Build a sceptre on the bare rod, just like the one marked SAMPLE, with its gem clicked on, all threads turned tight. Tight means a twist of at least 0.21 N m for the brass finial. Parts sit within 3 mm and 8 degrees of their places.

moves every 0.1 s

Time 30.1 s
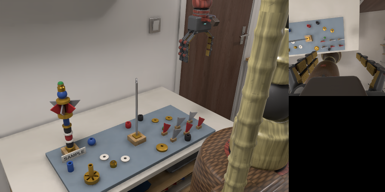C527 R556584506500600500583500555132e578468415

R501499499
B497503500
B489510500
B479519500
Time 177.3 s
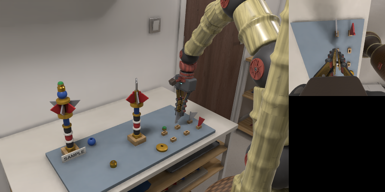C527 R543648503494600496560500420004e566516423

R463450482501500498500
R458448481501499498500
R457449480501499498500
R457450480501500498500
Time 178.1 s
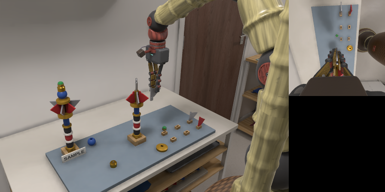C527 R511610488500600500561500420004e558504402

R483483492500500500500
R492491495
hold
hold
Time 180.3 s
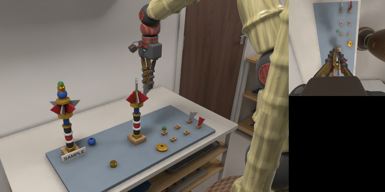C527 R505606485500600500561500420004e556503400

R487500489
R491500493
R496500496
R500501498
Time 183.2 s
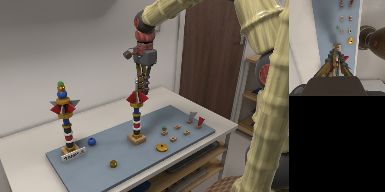C527 R500611481499600500561500421004e555504400

hold
hold
hold
hold
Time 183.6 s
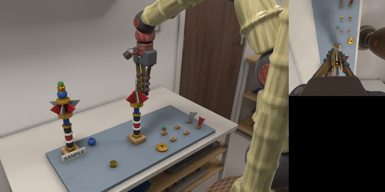C527 R500611481499600500561500421012e555504400

hold
hold
R510494507500500500504
R520491516
R533495529
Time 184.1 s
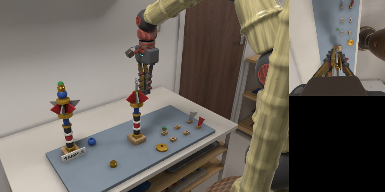C527 R504610484499600500561500421012e556504401

R542505537
R549518536499500501500
R554527530
R558531520
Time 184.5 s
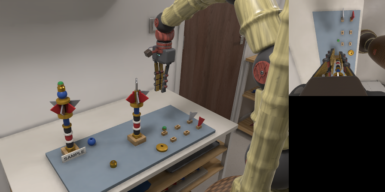C527 R522616498498600498561500421016e560507410

R560531513500500500500
R562531507500500501500
R562532505
R561532505
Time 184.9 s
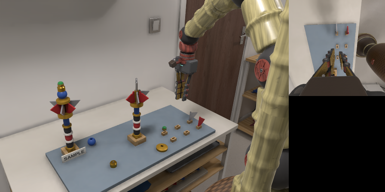C527 R547629503496600498561501421016e568510415

R558533504500500500500
R551532503
R541529501
R527522500500500499500
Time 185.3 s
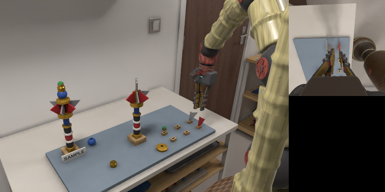C527 R568643505495600497561501421016e576514421

R515517499
R505509499
hold
hold
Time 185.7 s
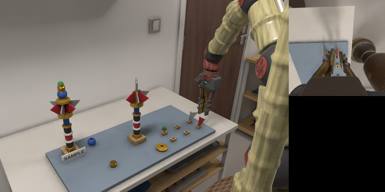C527 R572648505496600497561500421016e577516424

R500498499
hold
hold
hold
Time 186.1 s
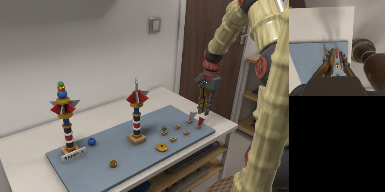C527 R572648505496600497561500421016e577516424

R499498498
hold
hold
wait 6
R499509499500501501500
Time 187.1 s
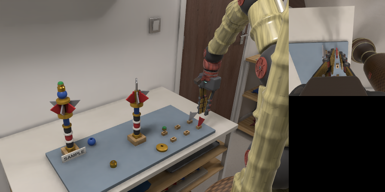C527 R572648505496600497561500421016e577516424

R499519499
R500523498499501501500
R500518499
R500510498
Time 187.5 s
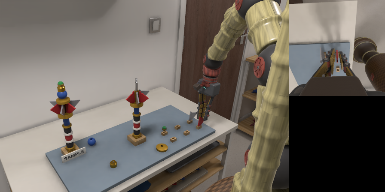C527 R572656506495600496560500420016e578520428

hold
hold
hold
hold
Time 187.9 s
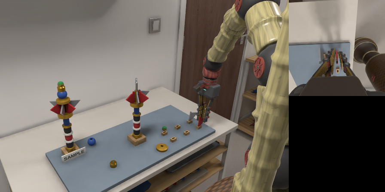C527 R572658505495600496560500420016e578520428

R500498499500500500484
hold
R500498499501500499500
hold
hold
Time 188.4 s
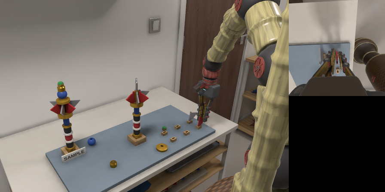C527 R572657505495600497560500420009e577520428

hold
hold
hold
R499495499
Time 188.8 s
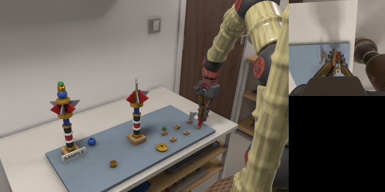C527 R572657505495600497560500420004e577520428

R499491499
R500487499
R498485498
R490481497500496500500
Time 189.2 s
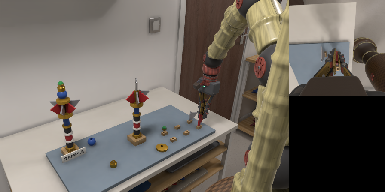C527 R571653505495600497560500420004e577518426

R479476496500492500500
R465471494500487500500
R454468493500483500500
R447466492500481499500
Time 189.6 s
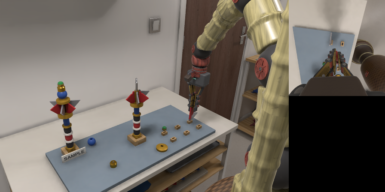C527 R556641503497600497575500434004e572514421

R445467491500480499500
R445468491501479500500
R445467492501479501500
R445468492501479501500
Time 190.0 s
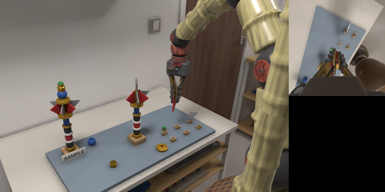C527 R533628500499600497591500458004e564510414

R444469491500479500500
R444469492500479500500
R444470492500479500500
R446470491501480501500
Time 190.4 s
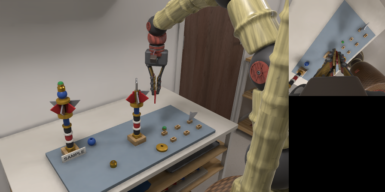C527 R510616497501600498599499487004e555509411

R449472491501481501500
R457475492501484501500
R465480493500487501500
R475485495500490501500
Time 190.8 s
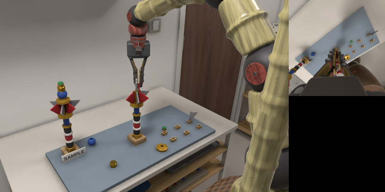C527 R493607493501600499600499509004e549509410

R483490496500493501500
R493494497500496501500
hold
hold
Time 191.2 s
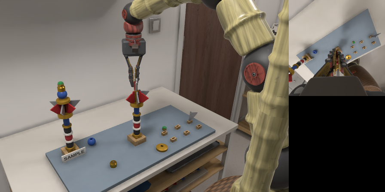C527 R490606492500600499599500514004e547509409

R501499500
hold
hold
R502498500
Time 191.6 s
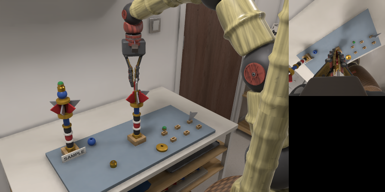C527 R489606493500600499599500514004e547510409

hold
hold
hold
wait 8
R504499493
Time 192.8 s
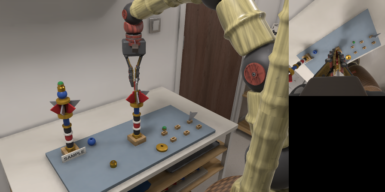C527 R490606493500600499599500514004e547510409

R505499486501500500500
R505499481
R504499482
R503501488
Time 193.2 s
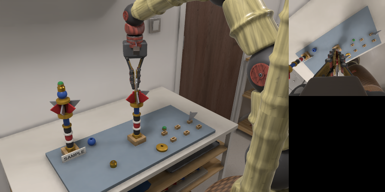C527 R491606486500600501599500514004e549507404

R502501494
R502501498
R501501499
R501502499
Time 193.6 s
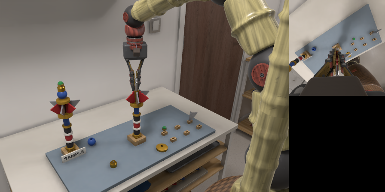C527 R491607485500600500599500514004e550507404

R501502499
R502501499
hold
hold
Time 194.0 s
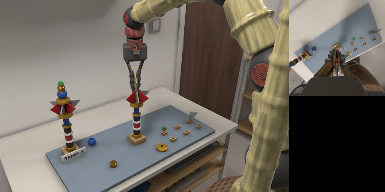C527 R491608485500600500599500514004e550507404

R501498500
R501499500
R501502500
R502505500
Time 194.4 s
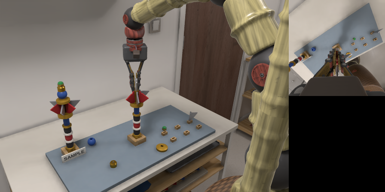C527 R491609485500600500599500514004e549507404

R502506500
R502505499
hold
hold
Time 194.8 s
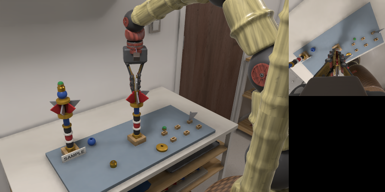C527 R491611485500600500599500514004e549507404

hold
hold
R501500500500500500510
R501500500500500500506
hold
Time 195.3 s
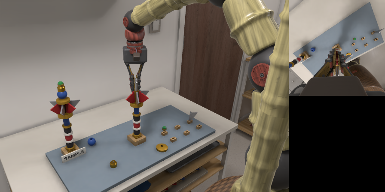C527 R491611485500600500599500514004e549507404

hold
hold
hold
R502497499
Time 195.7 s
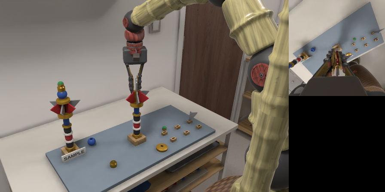C527 R491612485500600500599500514012e549508405

hold
hold
hold
R500493510500500501504
R500488521500501501500
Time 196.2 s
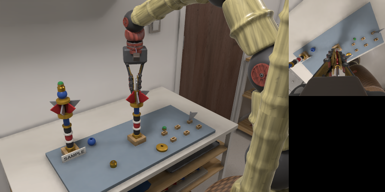C527 R491611486500600500599500514012e549508405

R503484535500503500500
R508487544500506500500
R517496545500510500500
R528509540500515500500
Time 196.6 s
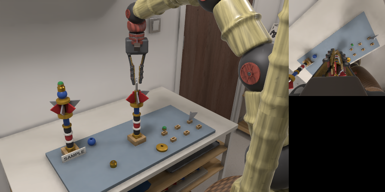C527 R493607502500600500600500506016e547512415

R541520530500519500500
R551526522499522500500
R557528514499523500500
R558528510500523500500
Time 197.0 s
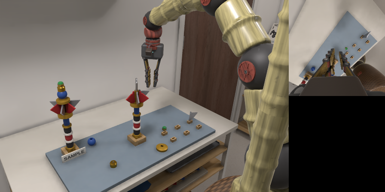C527 R512617513500600498597500477016e553516422

R558528507500522500500
R558528505500522500500
R558529503499522500500
R557528503500522500500
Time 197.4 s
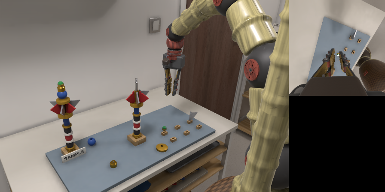C527 R536629516498600497585500447016e562516425

R555529502500521500500
R551528501500519500500
R543526501499516500500
R534523501500513500500
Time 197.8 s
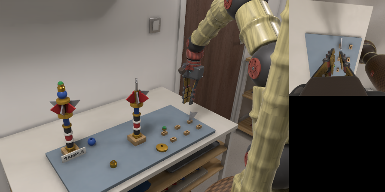C527 R556641517496600496568500426016e571519429

R522519500500509500500
R512515499500505499500
R504507499
R501501499
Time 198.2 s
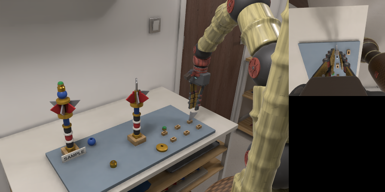C527 R563648517496600496561500421016e573522432

R500497498501500500500
hold
Re498500506
hold
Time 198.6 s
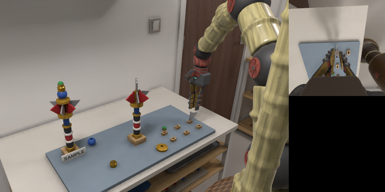C527 R563648517496600497561500420016e573521432

hold
hold
hold
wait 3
R500509499499501501500
